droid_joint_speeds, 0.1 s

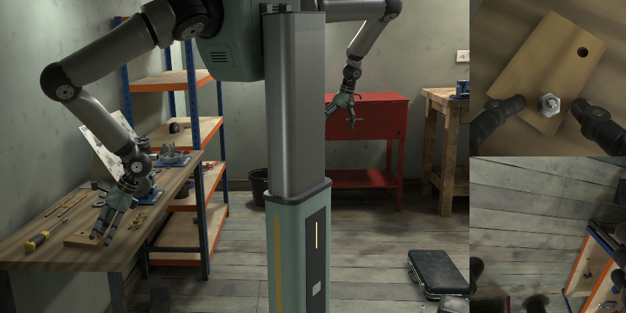R joints 84 137 -120 105 -45 7 6, 94 -634 202, 26 5 -96, 62 76 21, 117, tips 0 -68 145, 23 67 147, 0 67 147, -23 67 147. L joints 55 51 -121 105 -43 -69 -79, 352 385 43, 36 45 -82, 78 -62 -1, 39, tips 0 30 145, 23 -102 129, 0 -27 147, -23 -100 132. Torso joints 919. Base. Camera -784 1033 596, 64 -72 -27, -76 -65 -5

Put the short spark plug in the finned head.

[0.00, 0.00, 0.00, 0.00, 0.00, 0.00, 0.00, 0.07, 0.000, 0.000, 0.000, 0.000, 0.000, 0.000, 0.000, 0.000, 0.000, 0.000, 0.000, 0.000, -0.01, -0.02, 0.00, -0.02, 0.01, 0.01, 0.00, 0.73, 0.000, 0.011, 0.000, 0.000, 0.000, 0.000, 0.000, -0.018, 0.000, 0.000, 0.000, 0.000, 0.000, 0.000, 0.000, 0.00]
